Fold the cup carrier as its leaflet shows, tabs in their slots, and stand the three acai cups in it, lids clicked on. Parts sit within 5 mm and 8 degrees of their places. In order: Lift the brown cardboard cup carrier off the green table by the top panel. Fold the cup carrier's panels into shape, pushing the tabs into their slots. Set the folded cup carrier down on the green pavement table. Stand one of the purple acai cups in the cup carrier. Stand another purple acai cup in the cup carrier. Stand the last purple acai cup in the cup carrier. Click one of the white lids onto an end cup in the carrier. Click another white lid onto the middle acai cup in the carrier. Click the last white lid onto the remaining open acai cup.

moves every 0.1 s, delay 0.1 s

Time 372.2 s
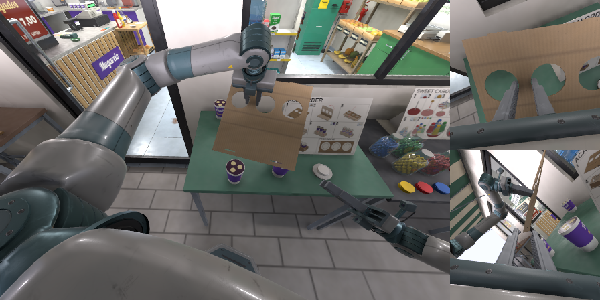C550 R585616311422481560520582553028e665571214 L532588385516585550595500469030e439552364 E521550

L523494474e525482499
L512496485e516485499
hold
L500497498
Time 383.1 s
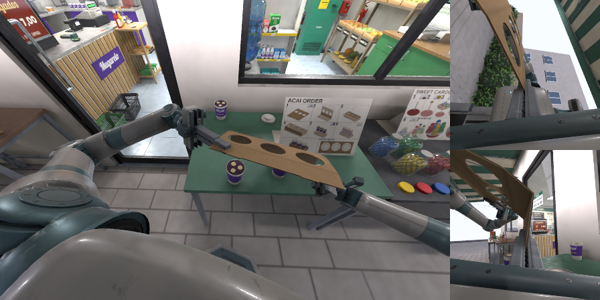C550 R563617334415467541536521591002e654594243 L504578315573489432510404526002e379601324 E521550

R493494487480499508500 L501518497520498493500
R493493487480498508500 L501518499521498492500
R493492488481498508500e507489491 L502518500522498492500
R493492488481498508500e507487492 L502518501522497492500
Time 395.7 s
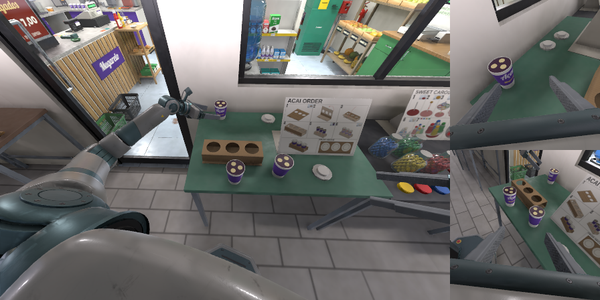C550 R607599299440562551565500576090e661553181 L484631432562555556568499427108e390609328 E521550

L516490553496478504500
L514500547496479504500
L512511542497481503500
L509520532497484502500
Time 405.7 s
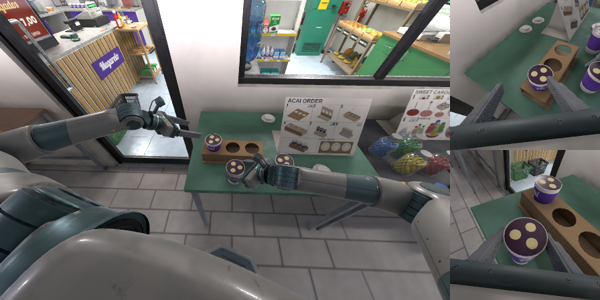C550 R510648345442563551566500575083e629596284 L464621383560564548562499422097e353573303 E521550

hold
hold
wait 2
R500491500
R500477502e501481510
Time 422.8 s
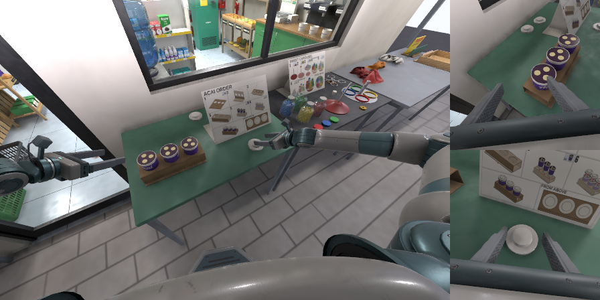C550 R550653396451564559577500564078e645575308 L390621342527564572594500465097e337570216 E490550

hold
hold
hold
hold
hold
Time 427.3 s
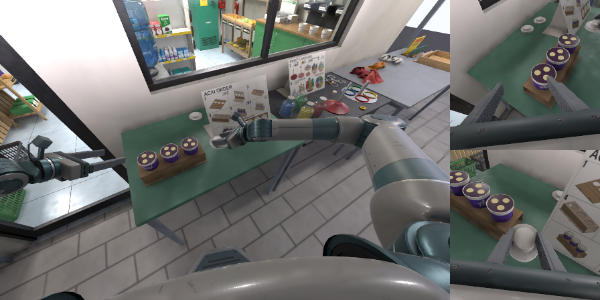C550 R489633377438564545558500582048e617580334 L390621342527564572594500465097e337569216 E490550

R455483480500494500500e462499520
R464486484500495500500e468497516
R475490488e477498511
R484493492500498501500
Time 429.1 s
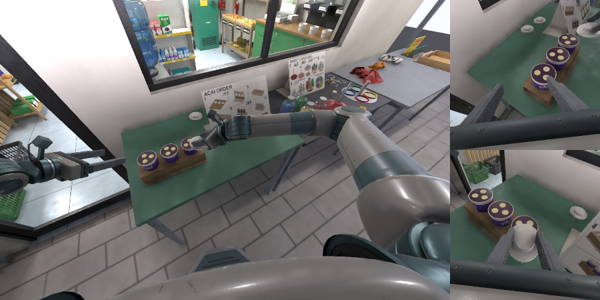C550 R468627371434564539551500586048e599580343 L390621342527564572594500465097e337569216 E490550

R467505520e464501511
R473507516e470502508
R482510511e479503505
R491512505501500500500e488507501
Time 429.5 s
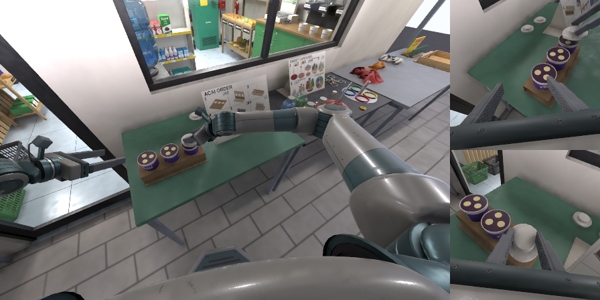C550 R457629377434564539551500586048e588580346 L390621342527564572594499465097e338569216 E490550

R498514501
R501513500500500500506
R501510499500500500500
R501508499
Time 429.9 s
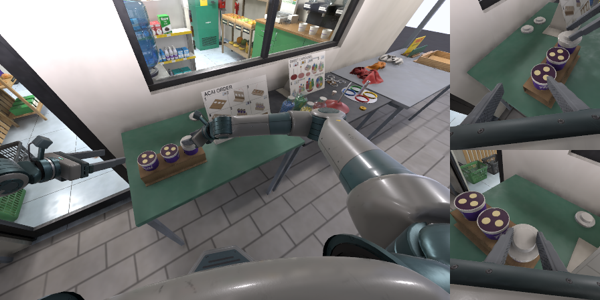C550 R456635378434564539551500586052e585583346 L390621342527564572594500465097e338569216 E490550

R501509499
R502512499500500499490
R501515500
R501517500
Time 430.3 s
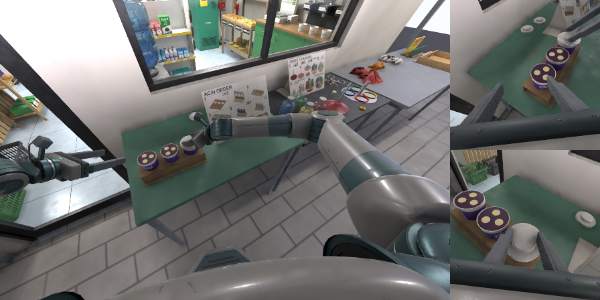C550 R455636379434563540551499586054e585585346 L390621342527564572594500465097e337570217 E490550

R502517499
R503517499
hold
hold
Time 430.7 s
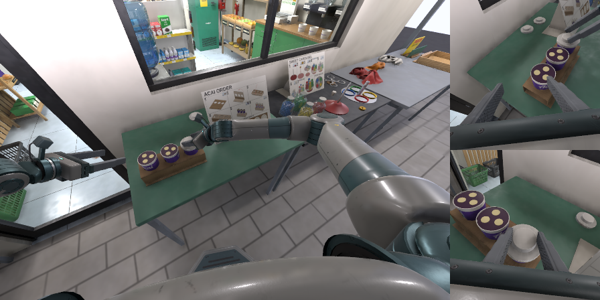C550 R455637380432562540551500586054e585588346 L390621343527564572594500465097e337570217 E490550

R502511499
R502506498498501497518
R502502498e496492504
R502495498e497488505
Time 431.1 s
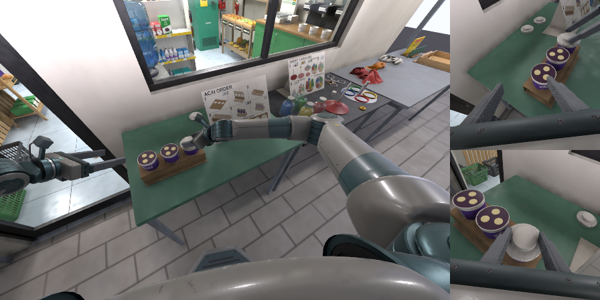C550 R455637379433563540551500586072e585587345 L390621342527564572594499465097e338570217 E490550

R507484496e502483505
R512472493e509482503
R517460489e515475503
R520454486
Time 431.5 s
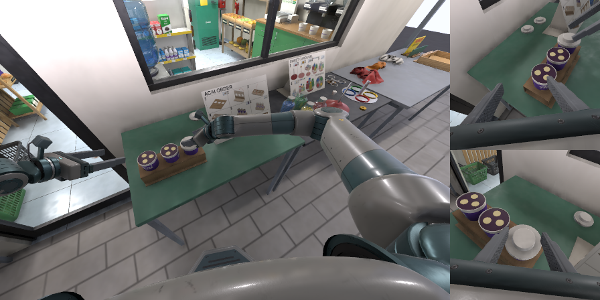C550 R458631377434564540552500586072e587583346 L390621342527564572594499465097e338569216 E490550

R519450483
R517450479
R513451474e510468503
R510452471
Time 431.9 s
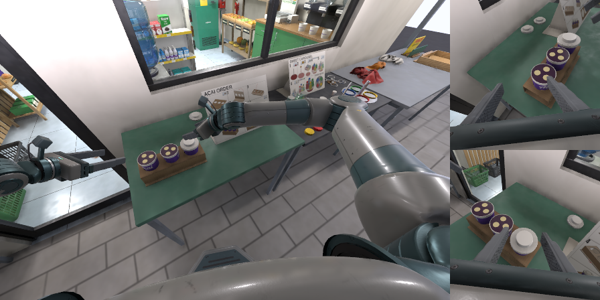C550 R464614371434564540552500586072e593573347 L390621342527564572594500465097e337569216 E490550

R507457470
R506464473
R504472479
R503480485
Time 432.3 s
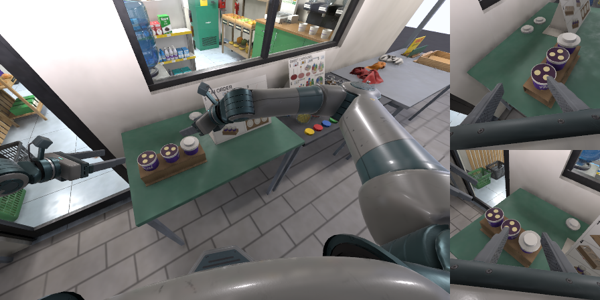C550 R467599361434564540552500585072e594563348 L390621342527564572594499465097e338569216 E490550

R502488491
Re501491501
hold
hold
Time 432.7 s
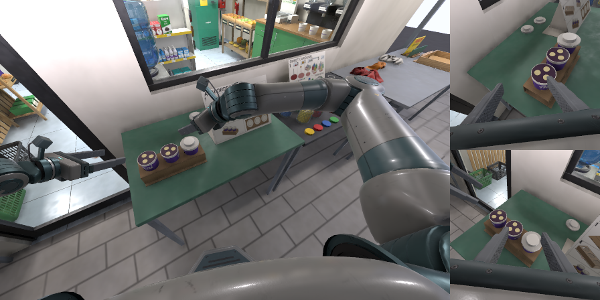C550 R467595358434564540552500586072e594559348 L390621342527564572594499465097e338569216 E490550

hold
hold
B502496502
B506489505
B510481508
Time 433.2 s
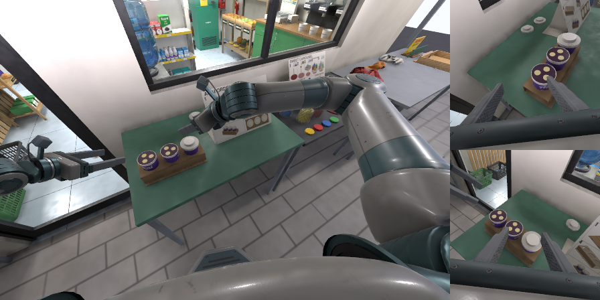C550 R467595358434564540552500586072e595558349 L390621342528564572594499465097e338569216 E490550

R504500501500500500500 B514473512
B517466515
B521460518
B524455520
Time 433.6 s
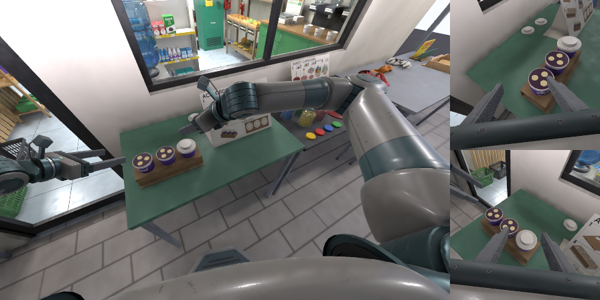C550 R468595359435564540552500586072e595558349 L391621342528564572594499465097e338570217 E490550

R501499499 B526450523
B528445524
B531442526
B532441527
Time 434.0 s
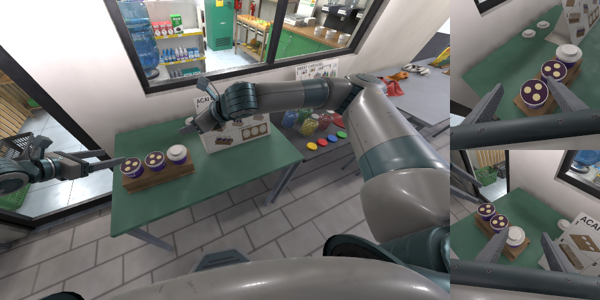C550 R467595358435564540552499586072e595558349 L391621342528564572594499465097e338570217 E490550

B532440527
B532439527
B532440527
B531442526
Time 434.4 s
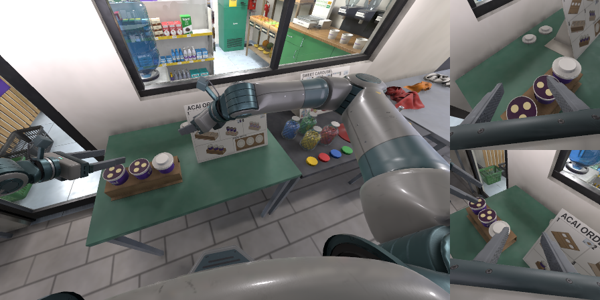C550 R467595358435564540552500586072e594558348 L390621342527564572594499465097e337569216 E490550

B530445525
B527449523
B524454521
B521459518
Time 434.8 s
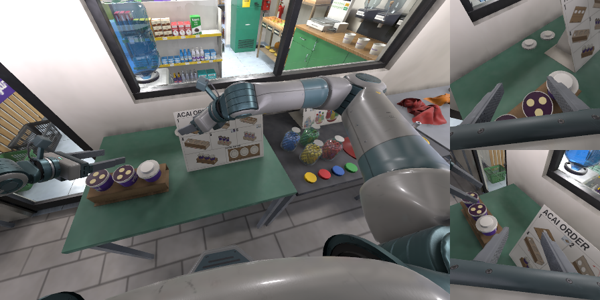C550 R467595358434564540552500586072e593558348 L390621342527564572594500465097e337569216 E490550

B518465515
B514472512
B511480509
B507488506
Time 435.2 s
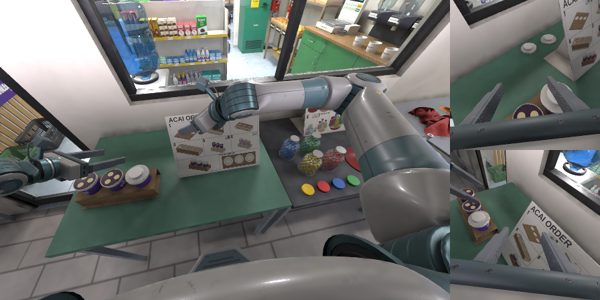C550 R467595358434564540552500586072e593558348 L390621342527564572594500465097e337569215 E490550

B503495503
hold
hold
hold
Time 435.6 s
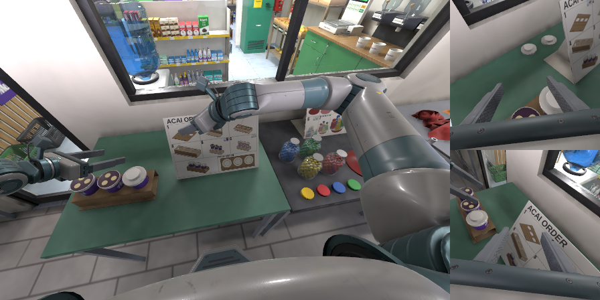C550 R467595358434564540552500586072e594558348 L390621342527564572594500465097e337569216 E490550

hold
hold
hold
hold
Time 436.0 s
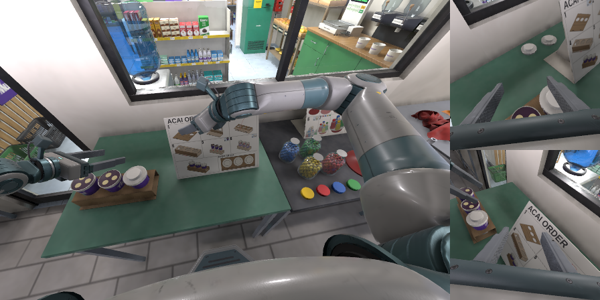C550 R467595358435564540552500586072e594558348 L390621342527564572594500465097e337569216 E490550

hold
E508500
E531500
E564500
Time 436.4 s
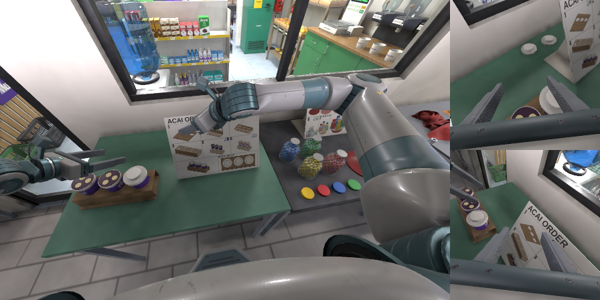C550 R468595358435564540552500585072e595558348 L391621343528564572593499464097e337569217 E491550

E595500
E614500
E616500
E601500
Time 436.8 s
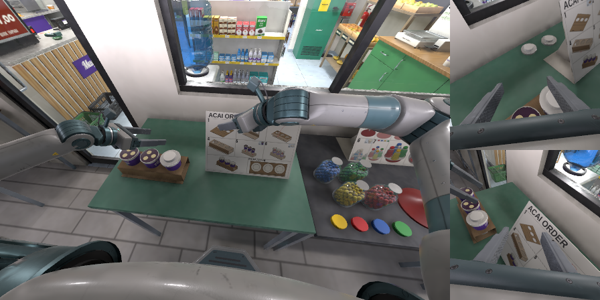C550 R513595362452564560578500563072e629558309 L435621374551564558576499434097e342569274 E511550

E570500
hold
hold
hold
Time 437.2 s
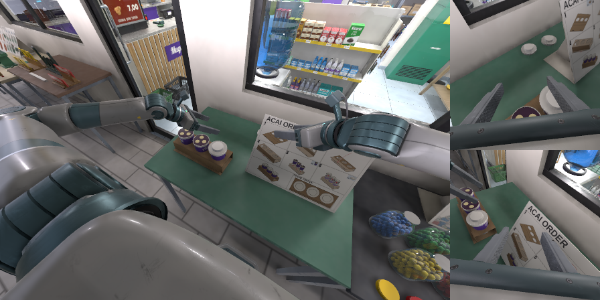C550 R558595350476564573595500531072e648558260 L489621388568564536548500412097e367569328 E531550

hold
hold
hold
L502500499500501500481
L513503501500504500500
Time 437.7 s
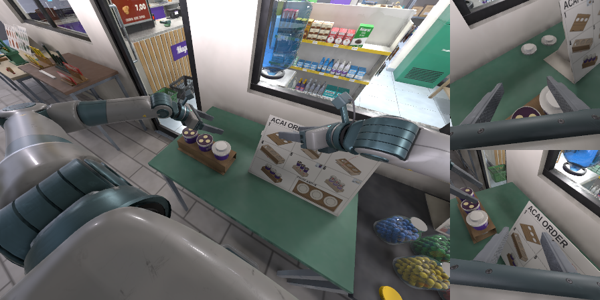C550 R560595349478564573596500530072e648558258 L492621389568564535546500411097e369569330 E532550

L528507504500508500500
L544512508500512500500
L555514510500515500500
L560514510500516500500
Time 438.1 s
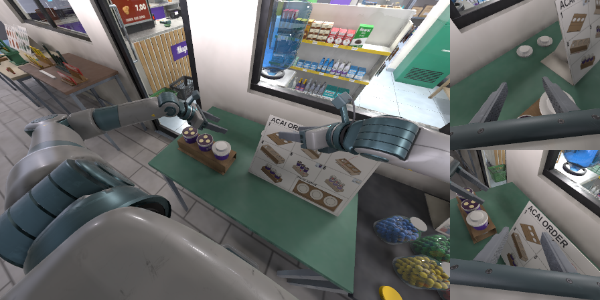C550 R560595350478564573596499529072e648558258 L500624391571564529539499408078e376584334 E532550

L562512509500516499500
L562510509499516499500
L562509509499516498500
L561508510499515499500
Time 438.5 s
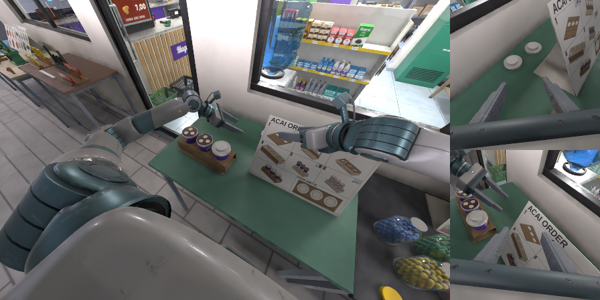C550 R560595349478564573596500529072e648558257 L522629395576564514519498402078e398602344 E532550

L561509510500514499500
L561510509500512500500
L561511508500511500500
L560513506500511501500
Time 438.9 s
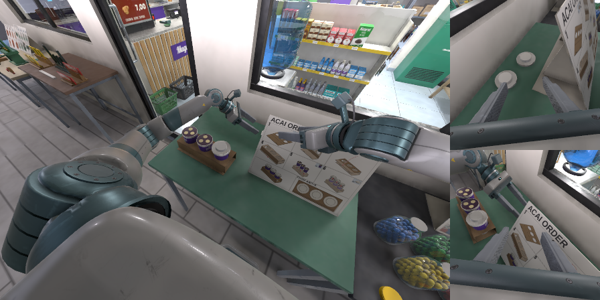C550 R560595349478564573596499529072e648558257 L544633399578563498500497400078e423608353 E532550

L560515504500510501500
L560515501500509501500
L560514497501508501500
L559511490503506501500
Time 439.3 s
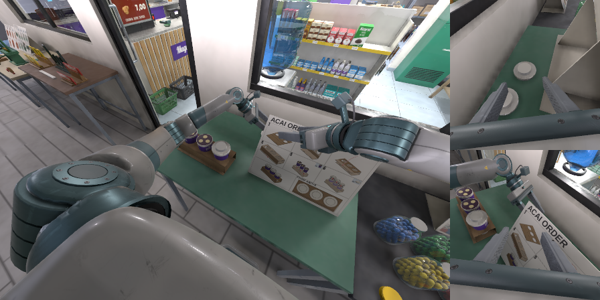C550 R560595349478564573596500529072e648558257 L566638401576563486486496401078e448608358 E532550

L557511485505503501500
L548519485504501500500
L537527488
L524529492
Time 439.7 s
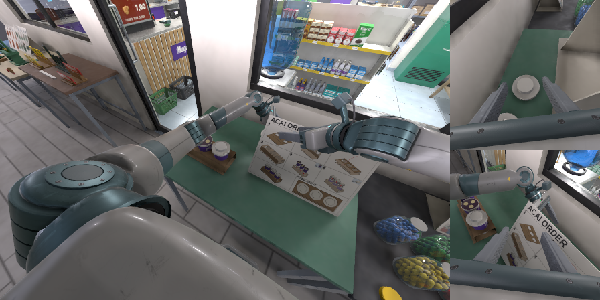C550 R560595349478564573596500529072e647558257 L587643397575564484480499402078e467607357 E532550

L515524495
L507515497
hold
hold
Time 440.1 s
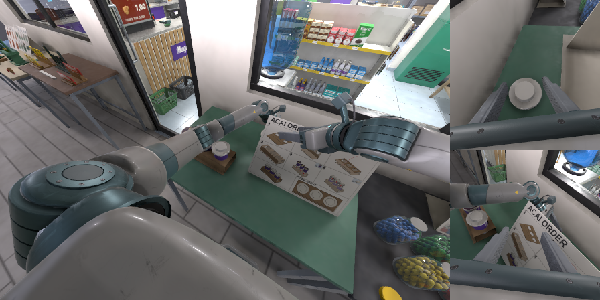C550 R560595349478564573596500529072e647558257 L594653395575564484480499402078e475610354 E532550

hold
hold
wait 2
L498498500
hold
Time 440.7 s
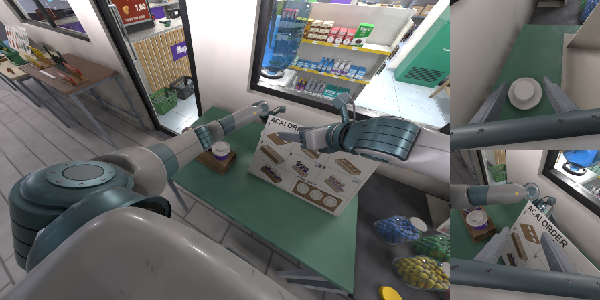C550 R560595349478564573596500530072e647558257 L594653395575564485480500402078e475610354 E532550

hold
hold
L502508501501500500500
L505518502
